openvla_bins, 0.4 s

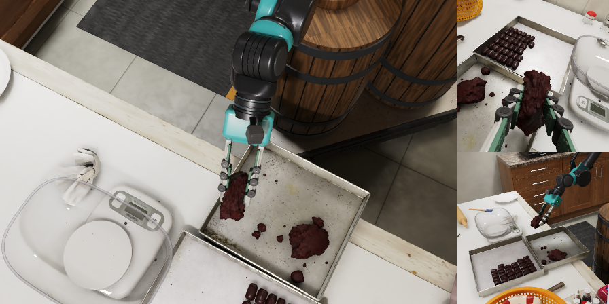R 15 76 853, -15 93 35, -98 -19 8, 30. Camera 1713, 0 -37 -93

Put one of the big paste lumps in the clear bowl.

62 134 100 135 136 142 53
